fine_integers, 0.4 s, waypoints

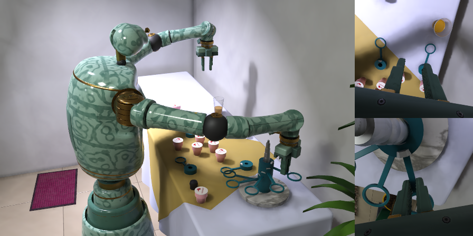R 623 -422 141, -1 1 -100, 86 50 -1, 9. L 595 383 306, 0 -1 -100, 100 -9 0, 30. Base. Camera -68 -1460 928, 23 87 -43, 96 -27 -2
62280,-42155,14144,-15586,-27122,3,927,59531,38263,30573,23130,21173,-88,3022,0,0,0

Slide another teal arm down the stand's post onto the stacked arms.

62268,-42145,14074,-15675,-27147,72,3027,59542,38259,30556,23140,21212,-53,3022,-3,9,3
